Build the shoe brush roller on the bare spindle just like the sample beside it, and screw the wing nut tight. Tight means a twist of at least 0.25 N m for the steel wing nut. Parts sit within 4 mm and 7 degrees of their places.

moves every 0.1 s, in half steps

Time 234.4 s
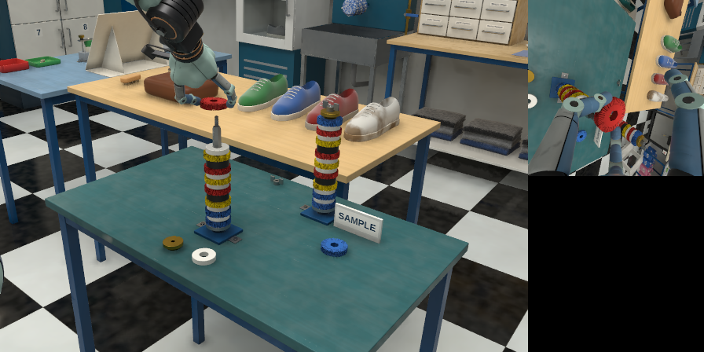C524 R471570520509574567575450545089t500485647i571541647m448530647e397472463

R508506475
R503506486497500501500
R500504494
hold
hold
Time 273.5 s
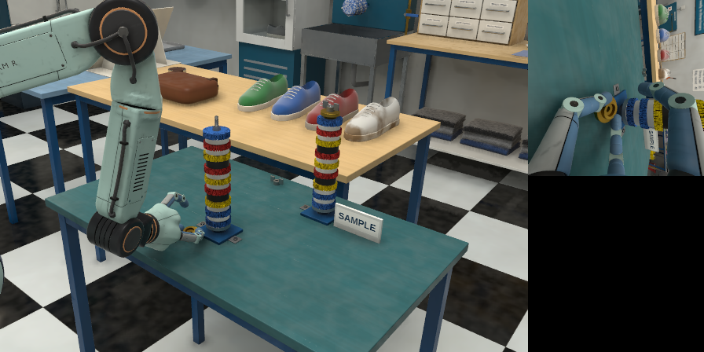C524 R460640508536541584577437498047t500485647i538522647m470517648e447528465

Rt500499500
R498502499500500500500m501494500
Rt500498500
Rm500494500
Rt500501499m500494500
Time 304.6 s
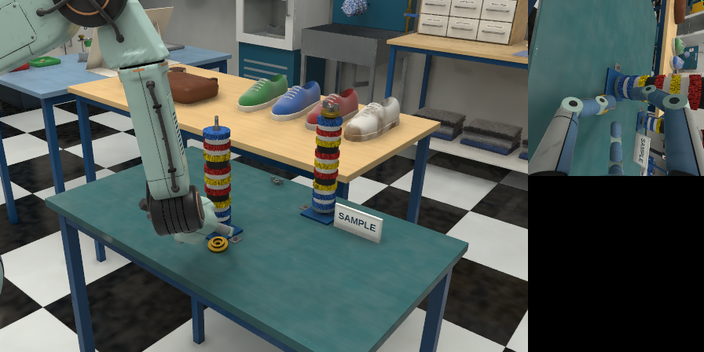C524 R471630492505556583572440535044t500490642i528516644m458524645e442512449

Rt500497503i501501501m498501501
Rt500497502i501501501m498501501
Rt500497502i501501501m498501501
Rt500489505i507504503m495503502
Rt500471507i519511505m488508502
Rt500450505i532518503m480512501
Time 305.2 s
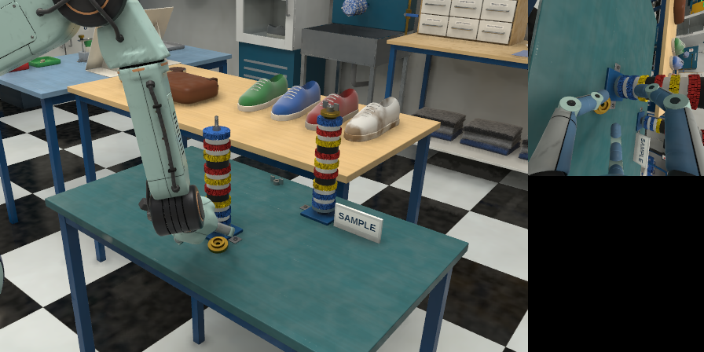C524 R471630492505555583572440535060t500479648i533519647m452527647e442512449

Rt500447498i532518499m479512499
Rt500463494i523513496m486508498
Rt500481494
hold
hold
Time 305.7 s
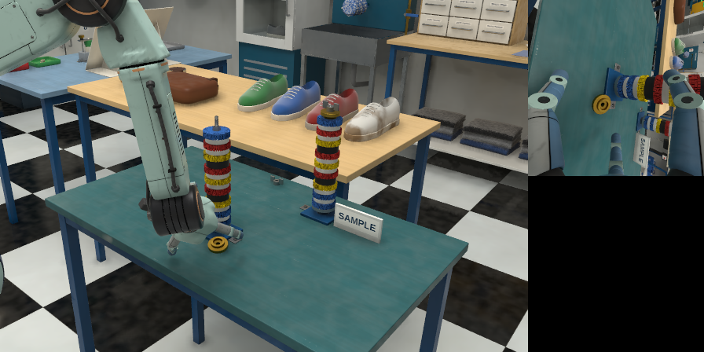C524 R471630492505555583572440535142t500419647i570540647m430541647e442512449

hold
Ri500500499
Rt500509503i494496502m504498501
hold
Rt500509503i494497502m504498501
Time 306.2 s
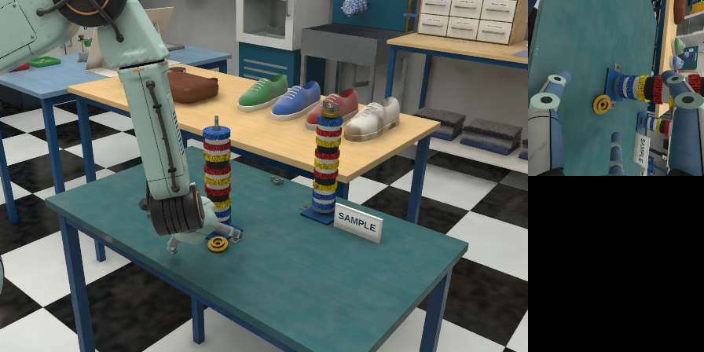C524 R471630492505555583572440535138t500424649i566538648m432539648e442512449

Rt500509503i493497502m504498501
Rt500509503i493497502m504498501
Rt500509502i494496502m503498501
Rt500509502i494496502m503498501
Rt500509501i494496501
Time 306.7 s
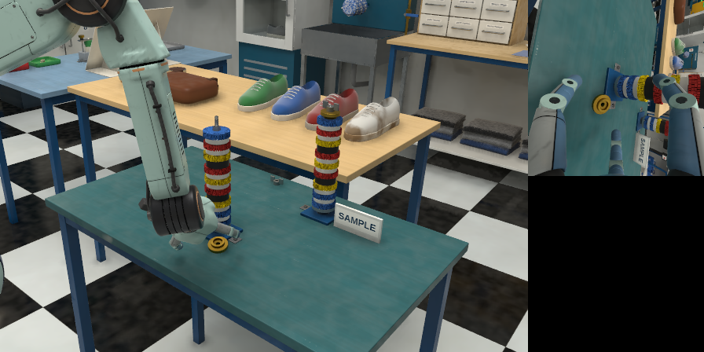C524 R471630492505555583572440535121t500436652i558534650m437537649e442512449

Rt500509501i494496501m502499500
Rt500509501i494496501
Rt500509501i493496501m501499500
Rt500497499i502502499m498501499
Rt500496499i495497500m502499500
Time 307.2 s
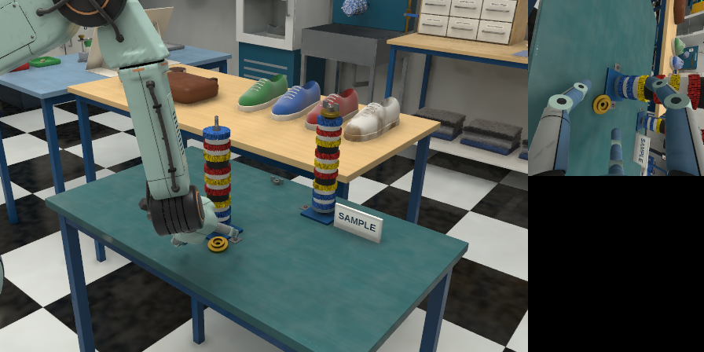C524 R471630492505555583572440535102t500450654i549528652m439535649e442512449

Rt500509500i495497500
Rt500509500i494496500m503498500
Rt500510500i496498500m503498500
Rt500510499i496498499
Rt500510499i497498500m503498500
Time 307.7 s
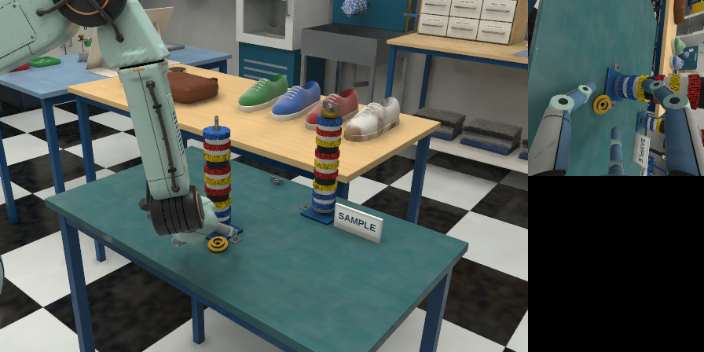C524 R471630492505555583572440535089t500459653i543525651m443533649e442512449

Rt500510499i497498500
Rt500510498i497498499m503499500
Rt500510498i498499499m502499500
Rt500510498i498499500m502499500
Rt500510497i498499499m502499500
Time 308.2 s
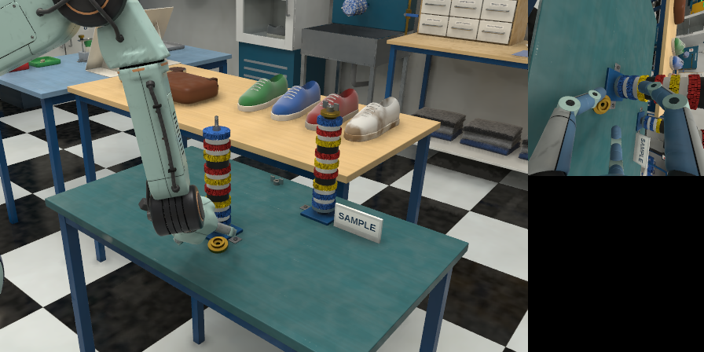C524 R471630492505555583572440535072t500476650i539522651m446531649e442512449

Rm502499500
Rt500505497
Rt500503498i498499499m502499499
Ri498499499
Ri498499499m502499500
Ri498499499m502498500
Ri498499499m502498500
Ri498499499
Ri498499499m502499499
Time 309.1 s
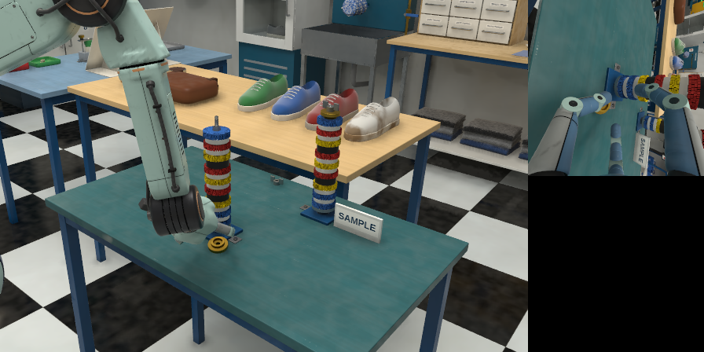C524 R471630492505555583572440535056t500484647i532519647m452527647e442512449

Ri498499499
Ri498499499m502499499
Rm502499499
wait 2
R502512505500504500500
R506524511501508498500
R509538519502510496500
R512544522500512496500
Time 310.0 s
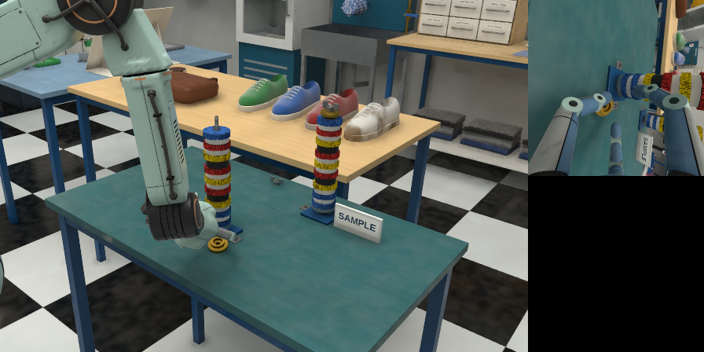C524 R473635494510555583573439532054t500484647i531518647m454526646e444516450

R511540522499510497500
R508530518
R504520512
R500512504
R500508500
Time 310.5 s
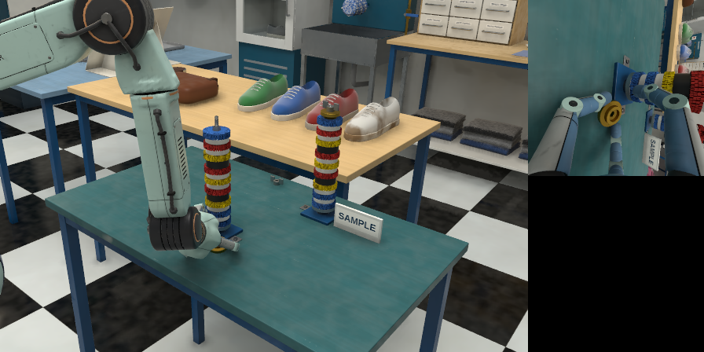C524 R474642498514555582574439529054t500484647i531518647m454526646e447523454

R500504500
hold
hold
Rm506497500
hold
Rm505497500
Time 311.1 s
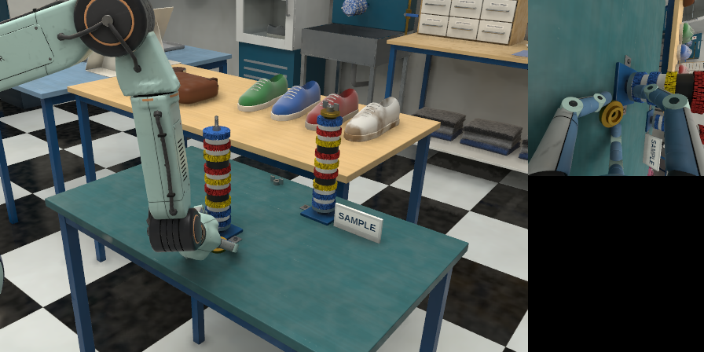C524 R474643498514555582574439529051t500484647i531518647m458524646e447523454

Rm505497500
Rm505497500
Rm505497500
Rm505497499
Rt500501500m505497499
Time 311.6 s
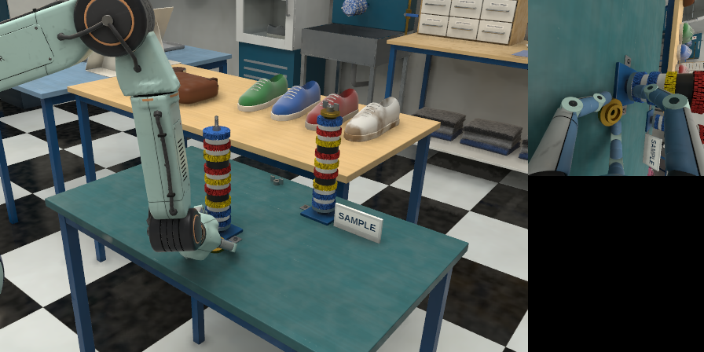C524 R474643498514555582574439529049t500484647i531518647m462522647e447523454

Rt500502500
Rt500503500
hold
Rt500503499
Rt500503498i497498500m504497500
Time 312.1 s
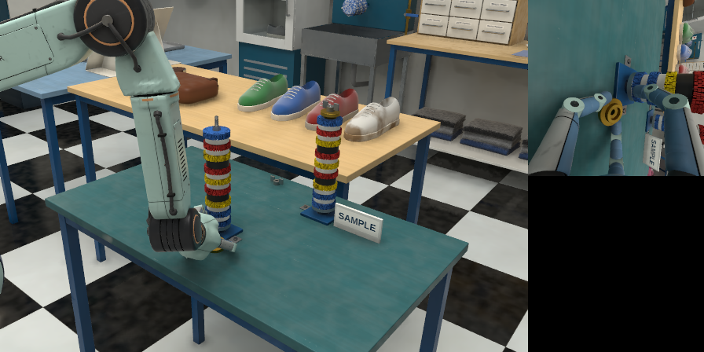C524 R474643498514555582574439529048t500484648i531518647m463522646e447523454

Rt500503497i498499501
Ri498499501m504496500
Rt500502498i498499501
Rt500501500
Ri497499501
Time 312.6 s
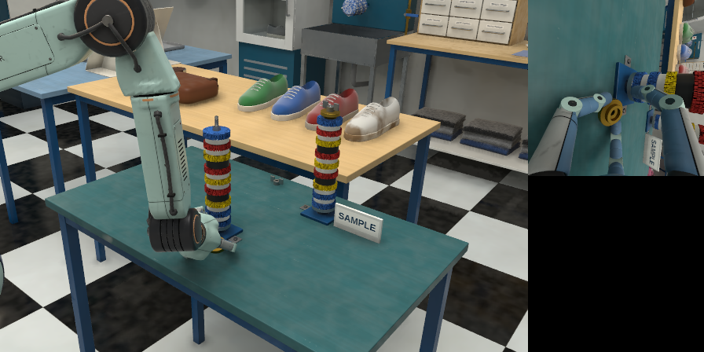C524 R474643498514555582574439529046t500484646i528516648m462522647e447523454

Ri497499501
hold
hold
hold
Rt500501500i492495500
Rt500502500
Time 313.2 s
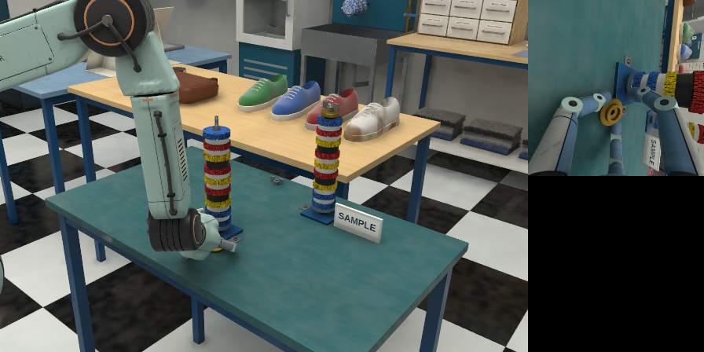C524 R474643498514555582574439529041t500484647i522513649m462522647e447523454

Ri491495499
Rt500504499i490494498
Ri490494498
Rt500504498
Rt500500499m506497499
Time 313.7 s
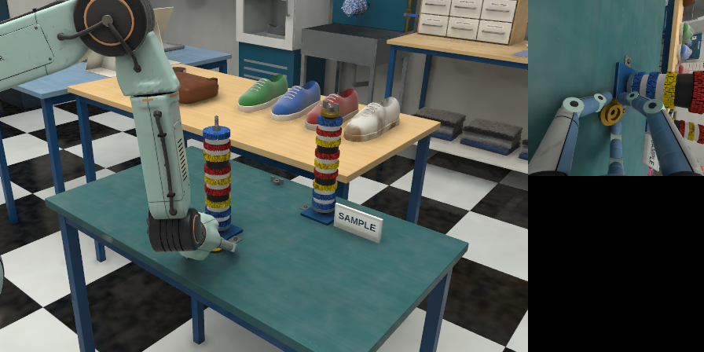C524 R474643498514555582574439529031t500485647i509506647m462522647e447523454

Rm511494499
Rm514492498
Rt500502499m513491497
Rt500503499m514489496
Rt500505499m513488496
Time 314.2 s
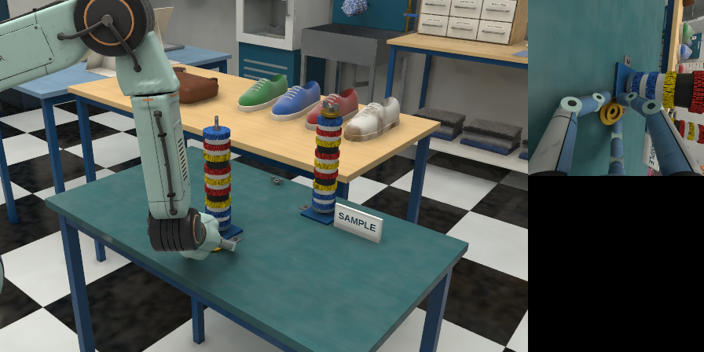C524 R475643498514555582574439529029t500483647i508505647m466521647e447523454

hold
hold
hold
hold
R499492497
R500484494
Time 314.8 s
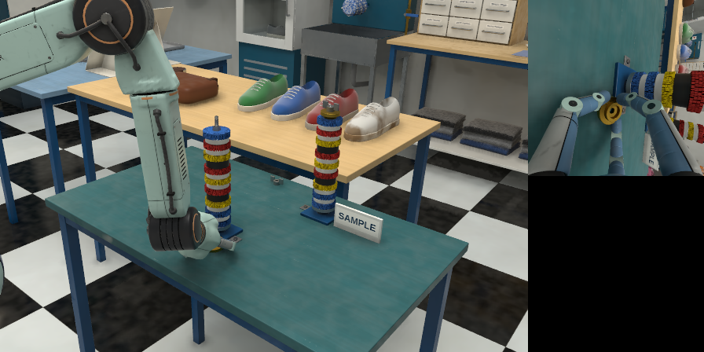C524 R474642498514555582574439529029t500482648i508505647m466521647e447522453

R504474491501504503500
R510472487501506509500
R521472485501510518500
R532476485500514526500
R541480484500516530500
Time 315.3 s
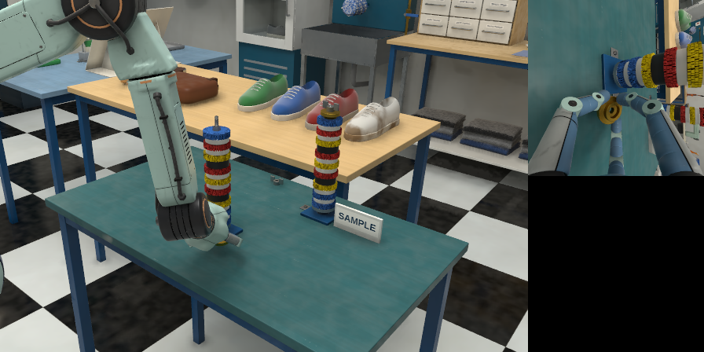C524 R480635494512557581584451522029t500481648i508505647m466520647e445517451

R544480483500518532500
R541482484502520533500
R538486487502520533500
R532490491502518533500
R528492494502518533500
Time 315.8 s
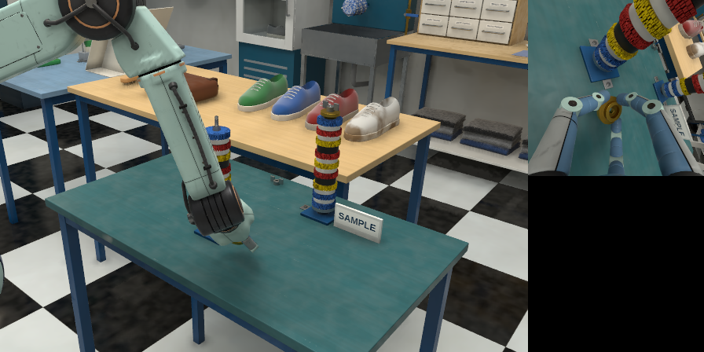C524 R490631491508559580598480506029t500481648i508505647m466520647e445517449

R524496495500520532500
R519500495500520532500
R516502498502520533500
R513504499502518533500
R513504499502518533500
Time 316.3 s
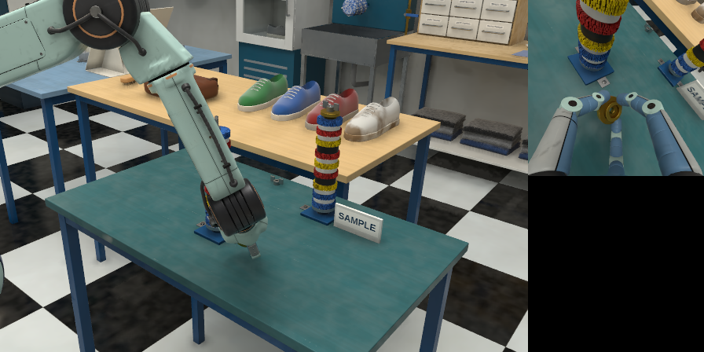C524 R494631490503560580599509490029t500481648i508505647m466520647e446520448

R513504499502518533500
R513504499500520532500
R512506498499520534500
R511504500502518533500
R513504499502518533500
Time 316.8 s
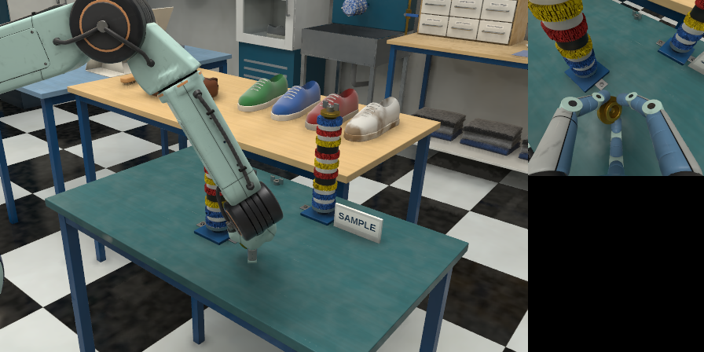C524 R497633490498560580588539473029t500481648i508505647m466520647e448524448

R513506499502520533500
R513504499502520533500
R512504498502518533500
R512504498502518533500
R513506499501520535500
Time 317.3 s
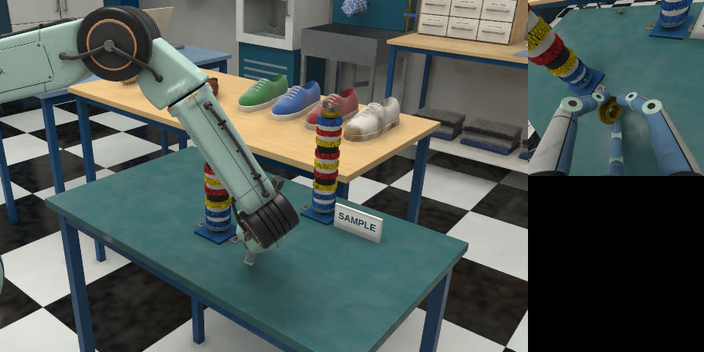C524 R501634489492557581563566459029t500481648i508505647m466520647e450530447

R513506499501520535500
R512506498502518533500
R512504498502518533500
R513504499500520532500
R513506499500520532500
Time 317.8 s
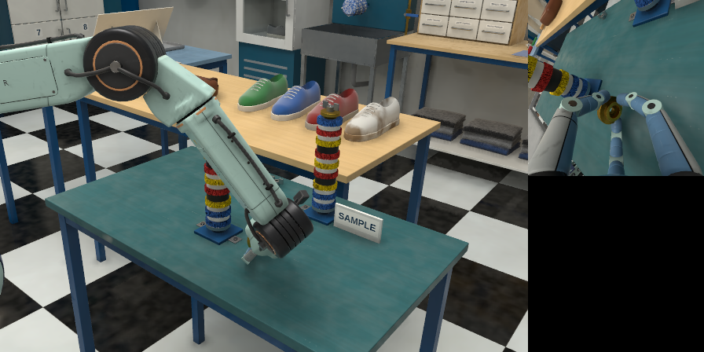C524 R504635489489555583534581452029t500481648i508505647m467520647e452537445

R512506498502518533500
R512506498502518533500
R513504499502520533500
R511504500502520533500
R512504498502518533500
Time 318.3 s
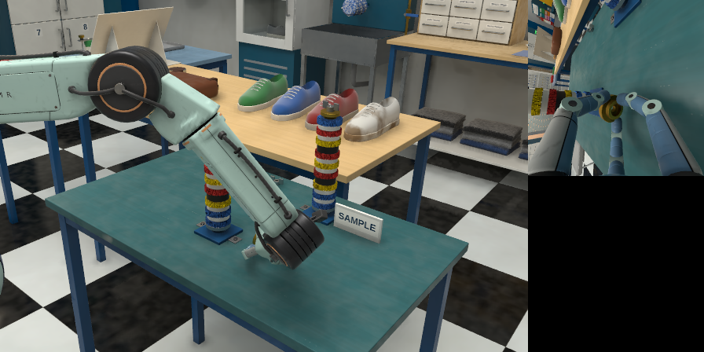C524 R507637489487550586499586449029t500481648i508505647m467521647e453544444

R512506498502518531500
R511510500500516526500
R506514500501512520500
R503514499500506511500
R501514498
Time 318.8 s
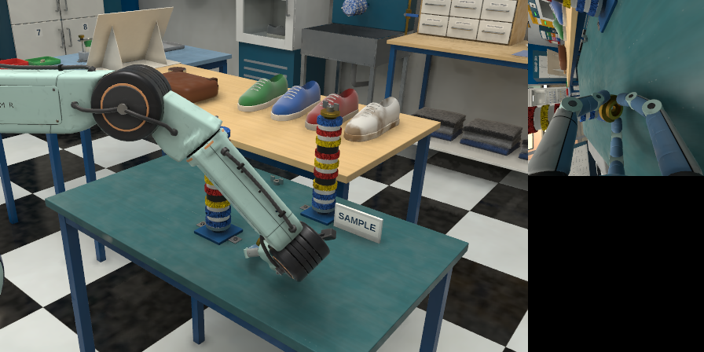C524 R509640489487547587474583451029t500481648i508505647m467521647e454551443

R500510500
R500508500
hold
R500500500
hold
hold
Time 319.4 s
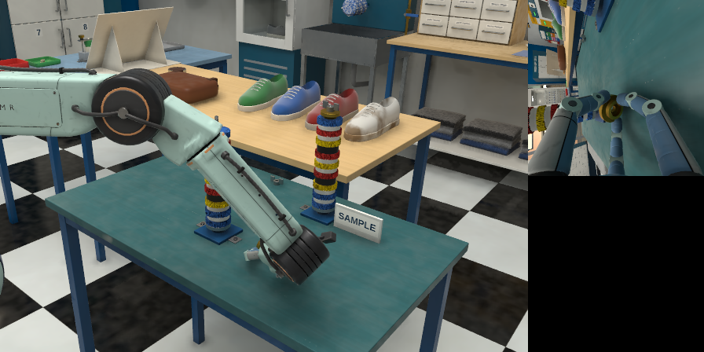C524 R509641489487547587474583451029t500481648i508505647m467521647e454553443

R500500500
R500504500
R500506500
R500506500
R500506500
R500500500
